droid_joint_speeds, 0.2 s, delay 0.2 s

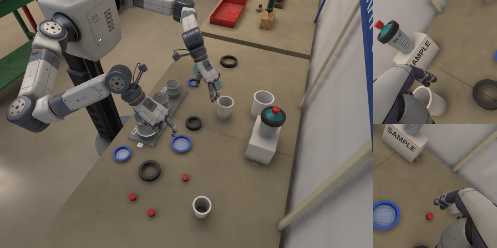R joints 60 64 -45 106 61 -79 33, 580 -350 1093, 0 0 -100, 100 0 0, 96, tips 15 -10 124, 24 104 125, 6 104 126, -10 40 66, -21 39 60. L joints 81 10 -78 74 57 -68 39, 652 -71 1048, -1 0 -100, -89 45 1, 94, tips 15 8 124, 24 -101 126, 6 -102 125, -10 -40 66, -21 -39 60. Torso joints 750. Base. Camera 867 -769 1731, -25 57 -78, 92 39 -1

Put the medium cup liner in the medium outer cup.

[0.00, 0.00, 0.00, 0.00, 0.00, -0.01, 0.01, 0.00, 0.000, 0.000, 0.000, 0.000, 0.000, 0.000, 0.000, 0.000, 0.000, 0.000, 0.000, 0.000, 0.000, 0.000, 0.000, 0.00, -0.20, 0.14, -0.77, 0.22, 0.23, -0.69, 0.02, 0.000, 0.000, 0.000, 0.000, 0.000, 0.000, 0.000, 0.000, 0.000, 0.000, 0.000, 0.000, 0.000, 0.000, 0.000, 0.000, 0.000, 0.000, 0.00]
